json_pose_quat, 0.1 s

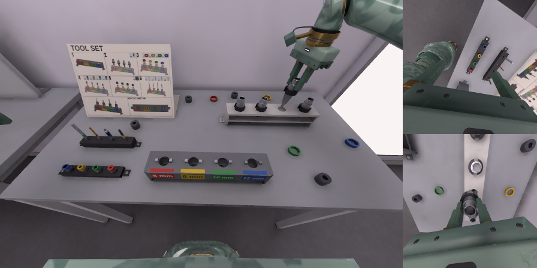R 605 -326 1060, 0 -1 -100, 97 23 0, 30. L 313 401 1113, 0 1 -100, 98 19 0, 110. Base. Head 0 50. Camera 171 0 1304, 64 0 -76, 0 -100 0
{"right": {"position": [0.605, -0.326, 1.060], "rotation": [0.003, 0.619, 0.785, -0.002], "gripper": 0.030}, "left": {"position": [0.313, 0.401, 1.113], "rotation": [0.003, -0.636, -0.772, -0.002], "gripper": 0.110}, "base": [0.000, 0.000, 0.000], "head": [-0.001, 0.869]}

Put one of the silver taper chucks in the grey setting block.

{"right": {"position": [0.572, -0.290, 1.073], "rotation": [0.002, 0.619, 0.785, -0.002], "gripper": 0.000}}
